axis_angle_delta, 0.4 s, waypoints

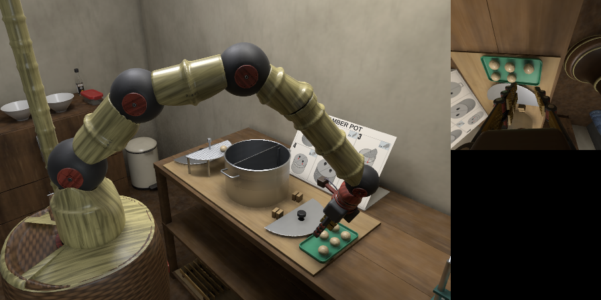R 677 -117 121, 3 46 -89, -95 -27 -18, 41. Base. Camera 51 -800 860, 36 81 -46, 91 -42 -3

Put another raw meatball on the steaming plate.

position: 0.3 -3.2 -3.3; rotation: -0.85 -0.47 -0.23 0.7
base: -0.1 0.0 0.0
